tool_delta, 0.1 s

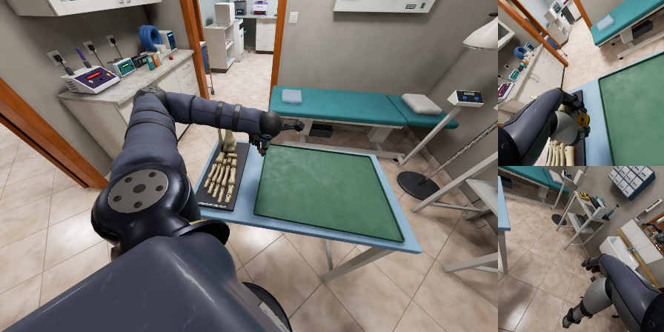R 570 307 -248, 0 100 0, 87 0 49, 96, tips 15 -12 123, 21 106 124, 4 106 125, -13 107 122, -28 104 102. L 53 458 504, -1 100 1, 15 1 -99, 21, tips 15 -30 124, 24 -66 125, 6 -65 125, -10 -41 59, -20 -38 56. Base. Head 51 48. Camera 592, 0 74 67, 100 0 0

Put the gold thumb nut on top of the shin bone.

R500500500500500500500t500500500 L462459471500500500485t502485496i499508498m500507497r500500499l501500500 E500500
